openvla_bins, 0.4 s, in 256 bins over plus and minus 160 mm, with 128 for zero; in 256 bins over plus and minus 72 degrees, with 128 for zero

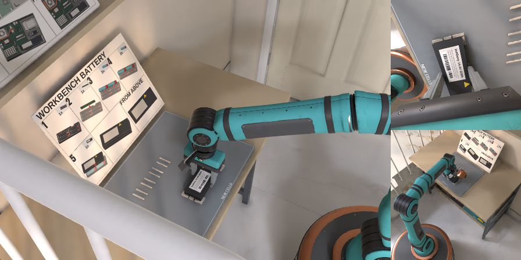R 26 136 1303, 0 65 76, -88 -36 31, 55. Camera 1940, 0 -65 -76

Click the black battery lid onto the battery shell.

128 129 130 128 128 128 105
